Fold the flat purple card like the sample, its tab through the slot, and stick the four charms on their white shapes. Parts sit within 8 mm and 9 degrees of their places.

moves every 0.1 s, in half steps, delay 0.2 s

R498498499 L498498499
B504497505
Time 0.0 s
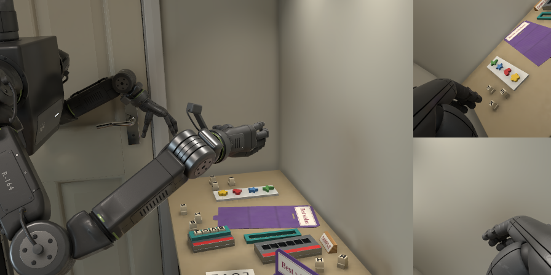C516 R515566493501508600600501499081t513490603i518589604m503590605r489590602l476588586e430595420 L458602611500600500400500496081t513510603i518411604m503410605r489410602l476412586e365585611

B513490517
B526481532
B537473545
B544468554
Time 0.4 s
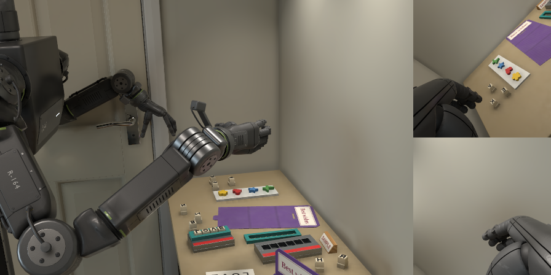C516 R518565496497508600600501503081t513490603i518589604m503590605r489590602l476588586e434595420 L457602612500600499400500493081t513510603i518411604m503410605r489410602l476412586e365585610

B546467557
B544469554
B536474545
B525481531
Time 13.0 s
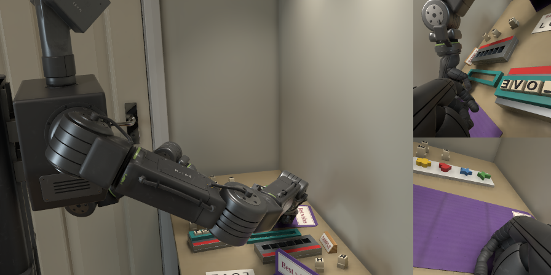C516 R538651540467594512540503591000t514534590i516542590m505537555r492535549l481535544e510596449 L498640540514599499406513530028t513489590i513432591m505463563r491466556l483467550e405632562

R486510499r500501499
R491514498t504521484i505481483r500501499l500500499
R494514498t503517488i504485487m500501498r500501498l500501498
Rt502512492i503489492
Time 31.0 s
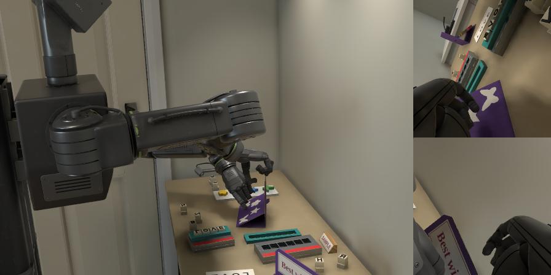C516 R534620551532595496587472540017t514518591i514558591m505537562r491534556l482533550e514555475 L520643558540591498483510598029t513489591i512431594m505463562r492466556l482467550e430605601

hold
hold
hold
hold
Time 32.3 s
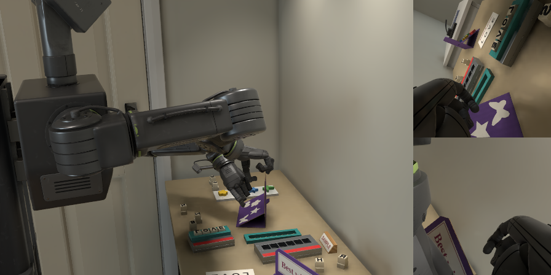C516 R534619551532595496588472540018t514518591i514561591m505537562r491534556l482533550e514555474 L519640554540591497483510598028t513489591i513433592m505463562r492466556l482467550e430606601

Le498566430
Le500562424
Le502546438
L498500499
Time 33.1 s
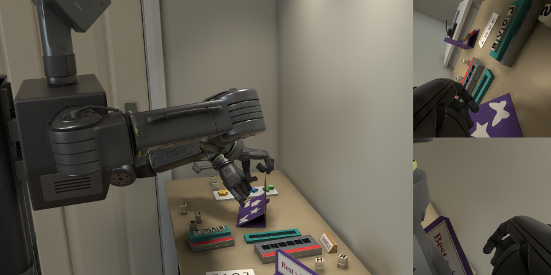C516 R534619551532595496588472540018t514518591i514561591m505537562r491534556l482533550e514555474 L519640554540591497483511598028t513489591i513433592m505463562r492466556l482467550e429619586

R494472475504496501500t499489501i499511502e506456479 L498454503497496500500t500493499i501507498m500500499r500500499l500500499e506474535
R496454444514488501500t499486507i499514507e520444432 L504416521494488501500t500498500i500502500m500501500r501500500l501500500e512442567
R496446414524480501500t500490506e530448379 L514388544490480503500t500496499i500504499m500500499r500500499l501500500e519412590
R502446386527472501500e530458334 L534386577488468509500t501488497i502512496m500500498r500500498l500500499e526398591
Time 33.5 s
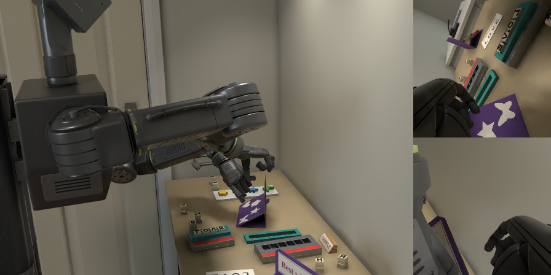C516 R534617549532595498587472540029t513511592i513568593m505537562r491534556l482533550e514552473 L519636554540592497481511598022t513485590i514437591m505463562r492466555l482467550e429618588

R503450371526466500500t500498501e519478308 L553404604486460515500t501500500i500501500m500499500r499500500l499500500e535404572
R505454370518468499500 L572446626484454523500t501495499i501506499m500500499r500500499l500500499e547420544
R504460377510472497500 L582484636485452529500t500506502i499493503m500500502r500500501l500500501e560432521
R504468400504482498500 L581530634488452536500r500500501
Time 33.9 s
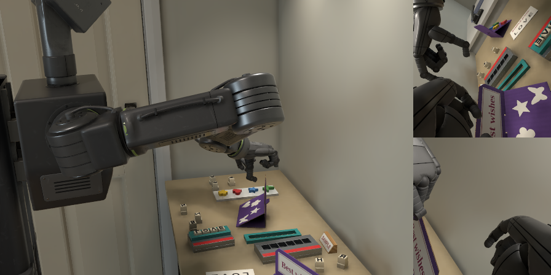C516 R534608531531594517580465549040t513503597i513576598m505537562r491534556l482533550e519544449 L525618568535594498463516591014t514479589i514443590m505463561r492466554l482467549e433603602

R503480427 L577566623492452539500m500500501
R502490458 L564602597497458540500
L549622571502464537500t500501500
L527614541505476526500
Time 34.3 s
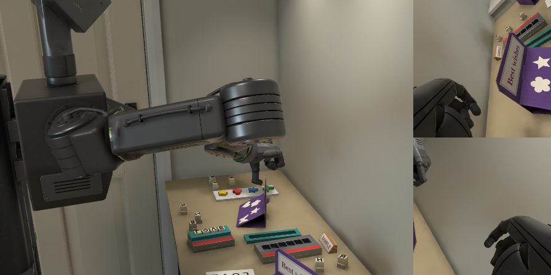C516 R535603516530593523574462556040t513503597i513576598m505537562r491534556l482533550e516542424 L539623591515599497436512576020t514483591i514438592m505463562r492466555l482467550e444593604

L511590519505488516500
R497498498 L502552504
L497526498
hold
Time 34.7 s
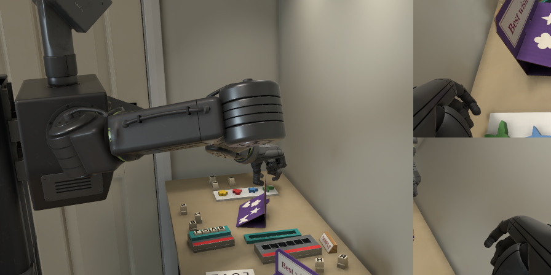C516 R535603514529593523574463556040t513503597i513576598m505537562r491534556l482533550e515541422 L543642598500600499425500567021t514484591i514437592m505463562r492466555l482467550e457593595

R498498499
hold
hold
hold
L498504499
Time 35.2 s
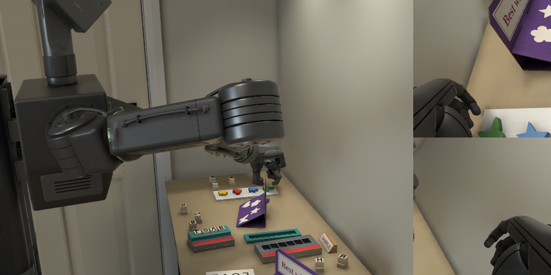C516 R535603514529593523574463556040t513503597i513576598m505537562r491534556l482533550e515541422 L543643598500600500426500567021t514484591i514437592m505463562r492466555l482467550e457593595

L497512500500498500500
L499518502
L497522500
L497520500
L497516500
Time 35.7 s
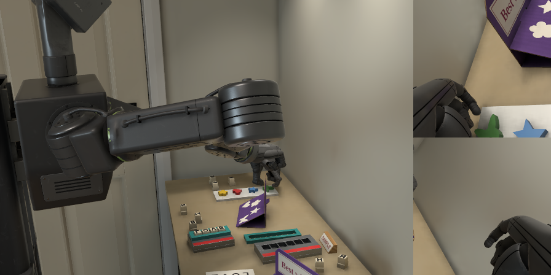C516 R535603514529593523574463556040t513503597i513576598m505537562r491534556l482533550e515541422 L543646599499600500425500566021t514484591i514437592m505463562r492466555l482467550e457594594

L498508499
hold
hold
Lt500497500i500503500
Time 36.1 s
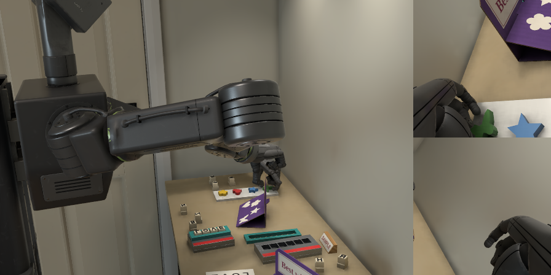C516 R535603514529593523574463556040t513503597i513576598m505537562r491534556l482533550e515541422 L543649599499600500425500566021t514484591i514437592m505463562r492466555l482467550e458594593

L497498498t500495500i500505500
L497500498i500505500
Li501505500
Lt500503500i501505500
Lt500500499i500503499
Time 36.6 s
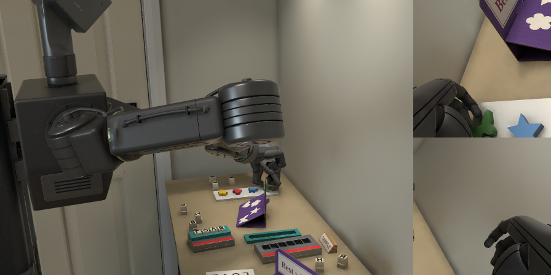C516 R535603514529593523574463556040t513503597i513576598m505537562r491534556l482533550e515541422 L543649599500600500425500566015t514480591i514442592m505463562r492466555l482467550e458594593

Lt501496498i501505497m500500498r500500498l501500498
Lt501492498i501508496m500500497
Li501507497r500500497
Lt501492498i502509497m500500497l501500498
Lr500500498
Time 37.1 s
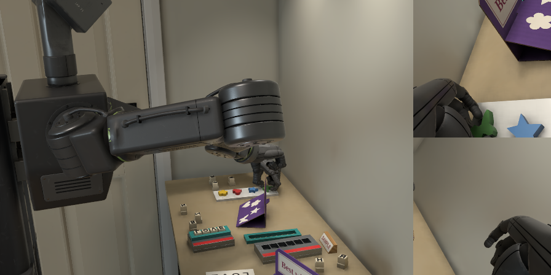C516 R535603514529593523574463556040t513503597i513576598m505537562r491534556l482533550e515541422 L543649599499600500425500566014t514480590i514444591m505463560r492466554l482467548e458594593

Lm500500497r500500498l500500498
Lt500492497r500500498l500500498
L498494499
L498490499m500500498r500500498l500500498
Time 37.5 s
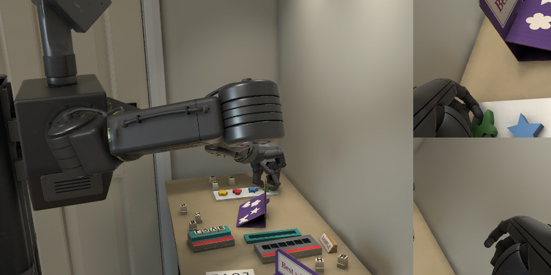C516 R535603514529593523574463556040t513503597i513576598m505537562r491534556l482533550e515541422 L543649599499600500425500566013t514479591i515444592m505463557r492467551l482467546e458594593

L498482499
L497474498
L497468498m500499498r500499498l500499499
L497466498
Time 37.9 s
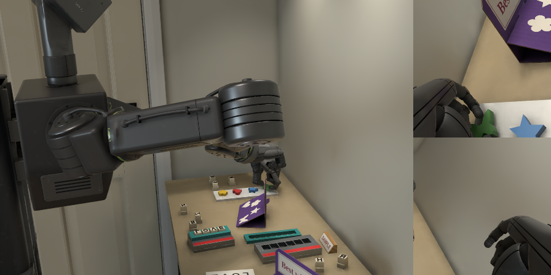C516 R535603514529593523574463556040t513503597i513576598m505537562r491534556l482533550e515541422 L543647599500600500425500566013t514479591i515443592m505463555r492467549l482467544e458594593

L497474500
hold
L497494498
Lr500499499l500499499
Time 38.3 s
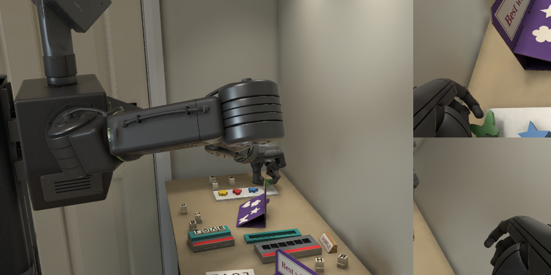C516 R535603514529593523574463556040t513503597i513576598m505537562r491534556l482533550e515541422 L543642599500600500425500566014t514479591i515443592m505462553r492466548l482466544e457593595

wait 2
R498494499 L498494499
R498482499e500484500 L498482499e503478500
R498462499e500466500 L498462499e503462500
R498446499e500450500 L497444498e502448501
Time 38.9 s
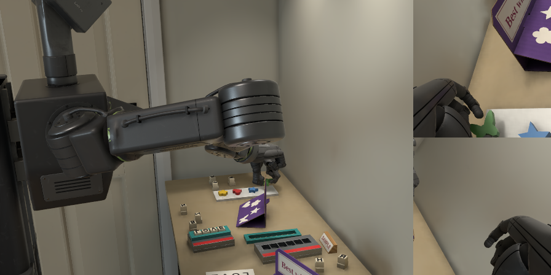C516 R535603514529593523574463556040t513503597i513576598m505537562r491534556l482533550e515541422 L543642599500600500425500566014t514479591i515443592m505462553r492465547l482465543e457593595

R497438498e498446499 L497438498e503444500
R497440498e500446500 L496440499e503446500
R498448499e502450501 L498448499e505448496
R498462499e504458505 L498460499e505452494
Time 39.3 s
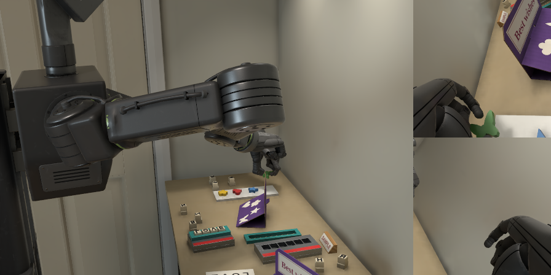C516 R535595514529593523574463556040t513503597i513576598m505537562r491534556l482533550e515534421 L543635599500600500425500566014t514479591i515443592m505462553r492465547l482465543e456586596

Le506468492
hold
hold
hold
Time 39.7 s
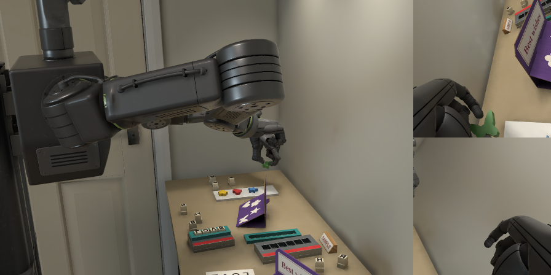C516 R535588514529593523574463556040t513503597i513576598m505537562r491534556l482533550e515526422 L543627599500600500425500566014t514479591i515443592m505462553r492465547l482465543e457578596

R498498499
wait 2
L492486491497500498500t502492496r499499500
L485474483490500497500
L469464458475500490500
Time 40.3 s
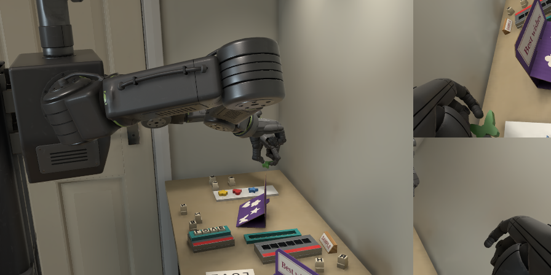C516 R535588514529593523574463556040t513503597i513576598m505537562r491534556l482533550e515526421 L543627598500600500425500566014t514479591i515443592m505462553r492465547l482465543e456578596

L454462429458500483500
L439476400447494474500
L431492383442486470500
L430510378446470476500
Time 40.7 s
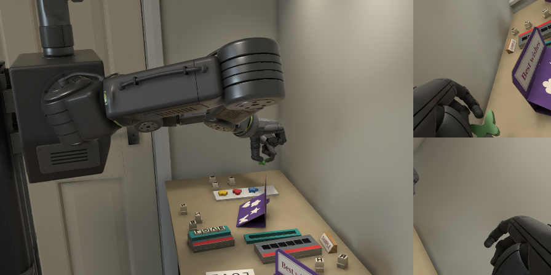C516 R535588514529593523574463556040t513503597i513576598m505537562r491534556l482533550e515526421 L537622588509598480425519564014t515479591i515443592m505462553r491464547l482465543e445584599

L433524377451452488500
L437538378466438504500
L440548375481434515500
L444560379501442516500
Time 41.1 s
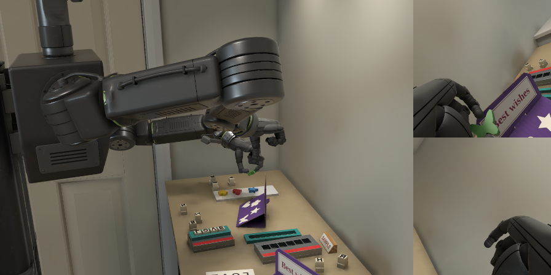C516 R535588514529593523574463556040t513503597i513576598m505537562r491534556l482533550e515526421 L527625567525588460416540536014t515479591i515443592m505462553r491464547l482465543e424597597

L453572391516456512500
L469572423522470507500
L482564458520484503500
L491542483513492503500
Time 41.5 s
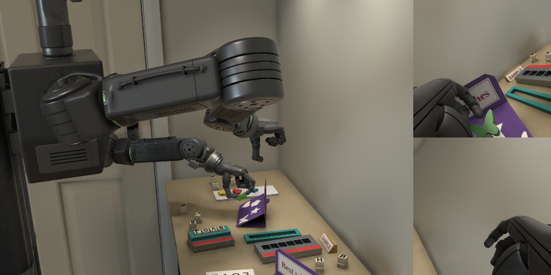C516 R535588514529593523574463556040t513503597i513576598m505537562r491534556l482533550e515526422 L519637549527592471406532512014t515479591i515443592m505462553r491464547l482465543e414608585

hold
hold
hold
L498500499
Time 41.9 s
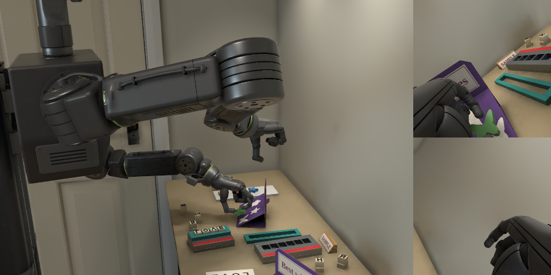C516 R535588514529593523574463556040t513503597i513576598m505537562r491534556l482533550e515526422 L518642547527594477405530510014t515479591i515443592m505462553r491464547l482465543e412611580

hold
L500502500501502498500
L500508500503504500500
L501514498503506500500
L502520497506508499500
L504520495506508499500
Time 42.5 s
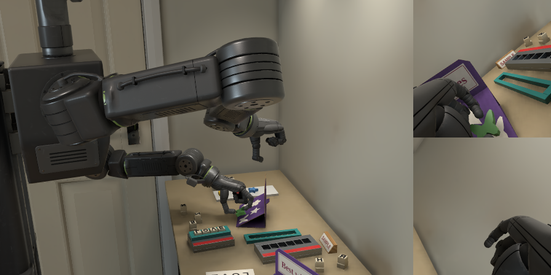C516 R535588514529593523574463556040t513503597i513576598m505537562r491534556l482533550e515526422 L518643547527594478405530512014t515479591i515443592m505462553r491464547l482465543e413610581

L502516494504508498500
L501512496503504500500
L502510497
L501508498
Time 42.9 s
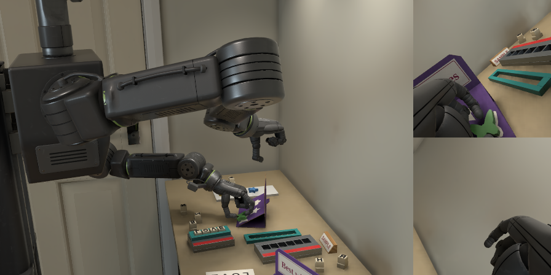C516 R535588514529593523574463556040t513503597i513576598m505537562r491534556l482533550e515526422 L519646546526594479406530517014t515479591i515443592m505462553r491464547l482465543e414610581

hold
Lt499495498i500506498
L498502499t500499500i500501500
L500500500t500501500i500499500
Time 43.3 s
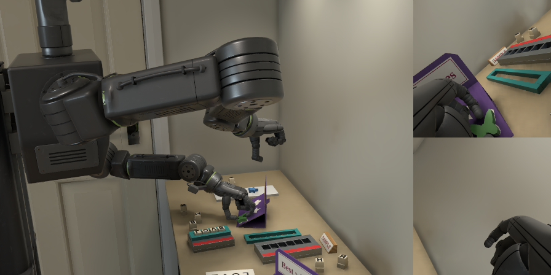C516 R535588514529593523574463556040t513503597i513576598m505537562r491534556l482533550e515526422 L519647546527594479406530517014t515479591i515443592m505462553r491464547l482465543e415610581

L504498498t500502500
L507496498t500503500i500498500
L508494496t500503500i500497500
L507494498t499503500i499495500m500501503r500501502l500500501
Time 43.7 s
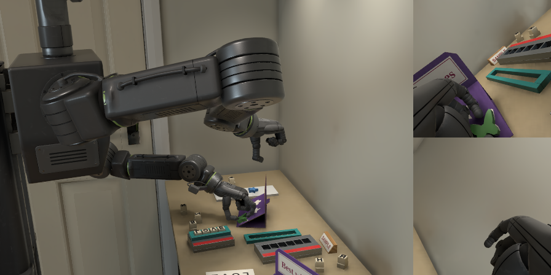C516 R536588514529593523574463556040t513503597i513576598m505537562r491534556l482533550e515526422 L520647546526594480406530517016t515481591i515442592m505462553r491464547l482465543e415610581

L500492500m500500505r500502505l501502505
L493486502i499498500m500500505r500500504l500501503
L491480505m500500505r500500502l501501505
L491476505i499500500m500501504r500500502l500501503
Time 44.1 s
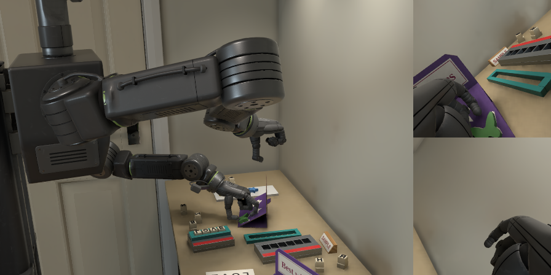C516 R535588514529593523574463556040t513503597i513576598m505537562r491534556l482533550e515526422 L521647546526594480406530517021t514484591i515438592m505463556r491465549l482466544e416610581

L492476504m500501503l501501503
L493480502m500500502
Lr500500502
Lm500500501l500500501
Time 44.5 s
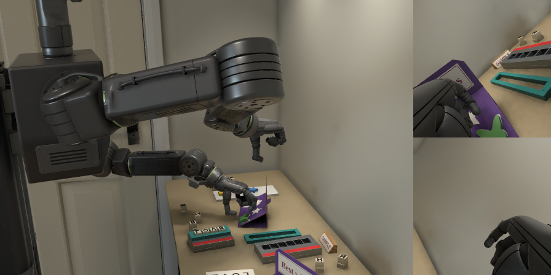C516 R535588514529593523574463556040t513503597i513576598m505537562r491534556l482533550e515526422 L520643547526594480406530517021t514484591i514437592m505463561r491466552l482467549e415609582

L497498500r500500502
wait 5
L499498502
hold
hold
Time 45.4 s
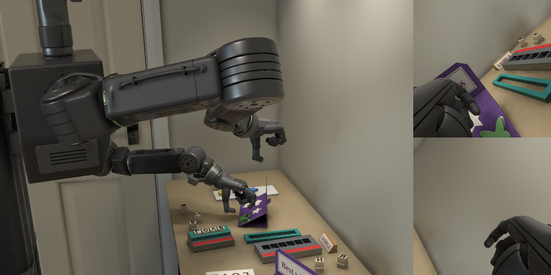C516 R535588514529593523574463556040t513503597i513576598m505537562r491534556l482533550e515526422 L519642547526594480406530517021t514484591i514437592m505463562r491466555l482467550e415609583

hold
L488482499506500502500
L479464504514500508500
L477442530531500522500
L484434566547498534500
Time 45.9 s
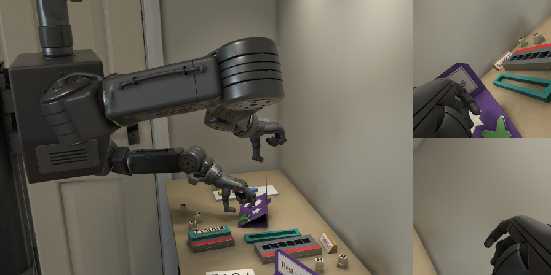C516 R535588514529593523574463556040t513503597i513576598m505537562r491534556l482533550e515526422 L519641547526594480406530518021t514484591i514437592m505463562r491466555l482467550e415609583

L504446606557500544500
L525470631555504550500e603424567
L544496650540508543500e591408575
L552514659518510529500e565418563
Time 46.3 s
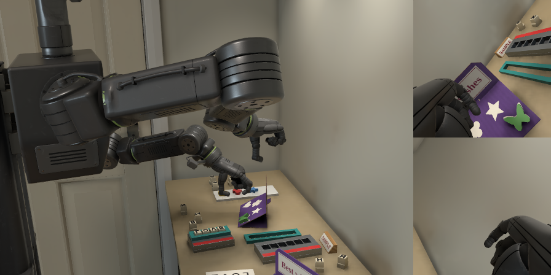C516 R535588514529593523574463556040t513503597i513576598m505537562r491534556l482533550e515526422 L516632557510599502403510522021t514484591i514437592m505463562r491466555l482467550e421605589

L554534656491510505500e532446540
L554548640470508490500
L543554604468504483500
L531548567475500483500
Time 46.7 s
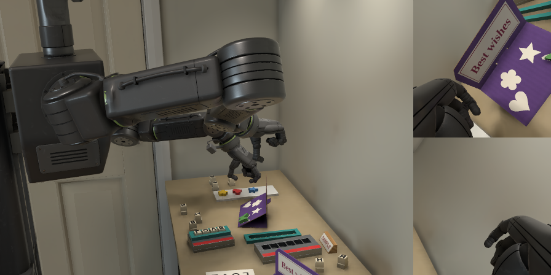C516 R536588514529593523574463556040t513503597i513576598m505537562r491534556l482533550e515526422 L524634583491598517405487527021t514484591i514437592m505463562r491466555l482467550e433591599

L517534531
hold
hold
hold
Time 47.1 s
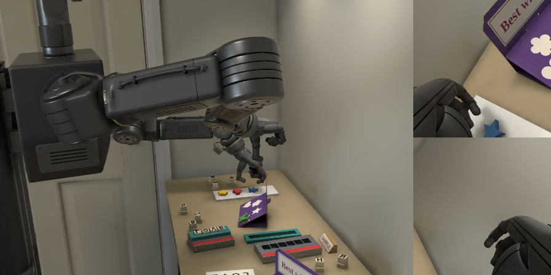C516 R535588514529593523574463556040t513503597i513576598m505537562r491534556l482533550e515526422 L530643597500600500405499530021t514484591i514437592m505463562r491466555l482467550e435591599

L498498499
hold
L498502499
L500508497
L498516496
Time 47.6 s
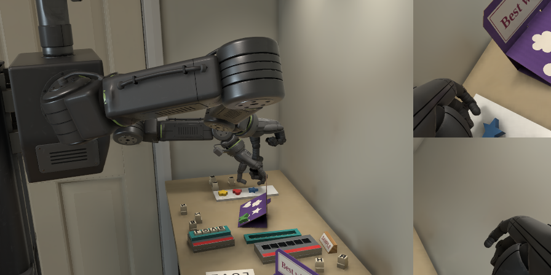C516 R535588514529593523574463556040t513503597i513576598m505537562r491534556l482533550e515526422 L530643597500600501405500530021t514484591i514437592m505463562r491466555l482467550e435591599

L498520496500502500500
L497522498
L498518499
L498514499t500495500i501505500
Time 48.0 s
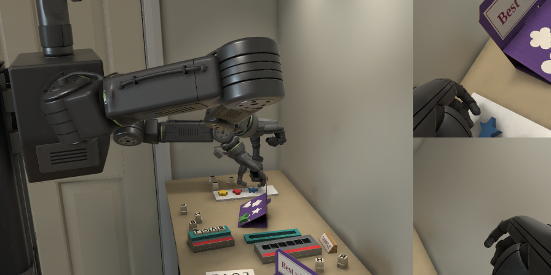C516 R535588514529593523574463556040t513503597i513576598m505537562r491534556l482533550e515526422 L530646597500600501405500530021t514484591i514437592m505463562r491466555l482467550e436592597

hold
L498504499t500495500i501505500
Li500500499
Li500499500
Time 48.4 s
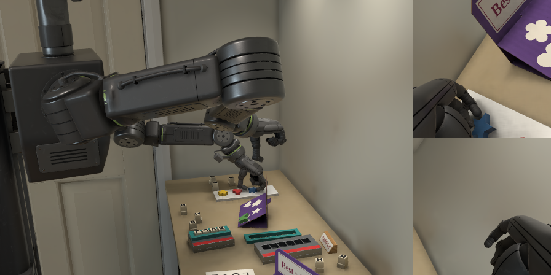C516 R535588514529593523574463556040t513503597i513576598m505537562r491534556l482533550e515526422 L530649597500600500405500531015t514480591i514441592m505463562r491466555l482467550e436593597

Lt500498500
L498496499t500501499i500502499
L498492499t500499498i500506498m500500498r500500499l500500498
L498484499i500505499m500500497r500500498l501500498
L498478499t500498499
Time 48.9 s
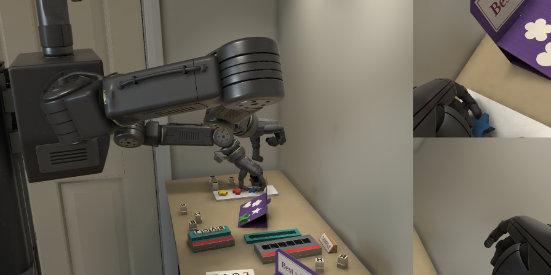C516 R535588514529593523574463556040t513503597i513576598m505537562r491534556l482533550e515526422 L530649597500600501405500531014t514479591i514441591m505463562r491466555l482467550e436593597

L497472498t500497499i500504499m500500497r500500498l501500498
L497468498i501504499m500500497r500500498
L498470499t501496500i501505499r500500498l500500498
L498480499m500500497r500500498l500500498
